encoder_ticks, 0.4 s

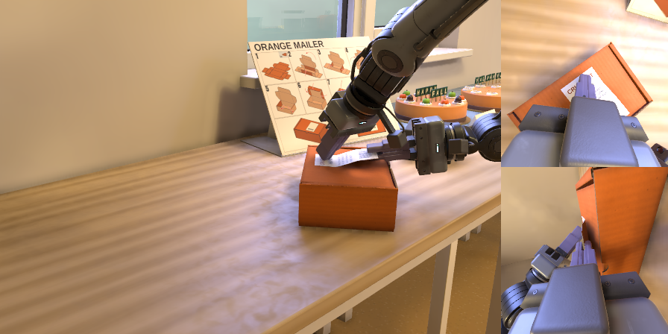R joints -2 -9 -36 47 29 30 100, 454 18 875, 96 22 -17, -17 -4 -99, 4. L joints 37 21 -82 67 -9 -27 63, 540 38 873, 53 -33 -79, -53 -85 0, 0. Torso joints 734. Base. Camera 323 939 1133, 36 -88 -30, -93 -38 0
2022,1947,1635,2578,2374,2384,3186,4,2470,2288,1111,2806,1946,1744,2764,0,734,0,0,2048

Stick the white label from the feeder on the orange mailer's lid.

1975,1972,1621,2643,2381,2373,3178,13,2467,2278,1108,2786,1949,1752,2762,0,733,0,0,2048
